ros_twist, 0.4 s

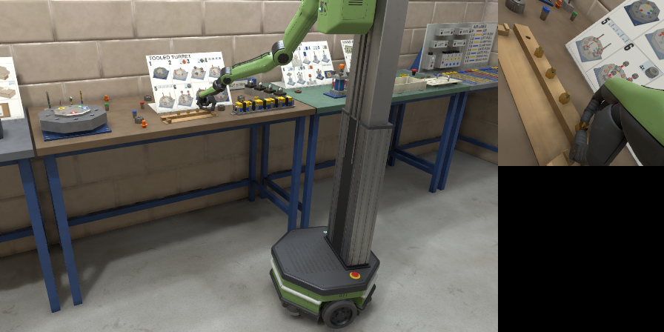R 530 -452 874, 1 -6 -100, 81 -59 4, 3, tips 18 33 105, 19 59 106, 7 43 71, -10 40 63. Base. Camera 750 1547 1472, -20 -89 -41, -98 21 3

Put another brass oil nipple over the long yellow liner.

twist: {linear: {x: -0.001, y: 0.001, z: 0.021}, angular: {x: 0.00, y: 0.00, z: 0.00}}
gripper: {position: 0.000}
thumb: {thumb_x: 0.002, thumb_y: 0.013, thumb_z: -0.006}
index: {index_x: 0.003, index_y: -0.014, index_z: -0.004}
middle: {middle_x: 0.000, middle_y: 0.000, middle_z: -0.012}
ring: {ring_x: 0.000, ring_y: 0.000, ring_z: -0.008}
cmd_vel: {linear: {x: 0.000, y: 0.000}, angular: {z: 0.000}}
